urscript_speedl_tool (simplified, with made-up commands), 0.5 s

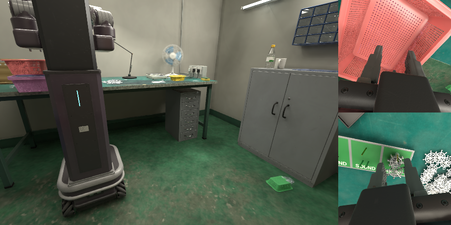R -707 154 1457, 1 100 0, 66 0 75, 34. L -921 -50 1142, 1 100 -1, 79 0 61, 43. Base. Camera 963, 1 32 95, 100 -2 0

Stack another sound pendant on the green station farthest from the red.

right: speedl(in_tool([0.004, 0.001, 0.016, 0.00, 0.00, 0.00]), a=5)
right: rq_move(179)
left: speedl(in_tool([0.000, 0.000, 0.000, 0.00, 0.00, 0.00]), a=5)
left: rq_move(138)
set_base([0.000, 0.000, 0.000])
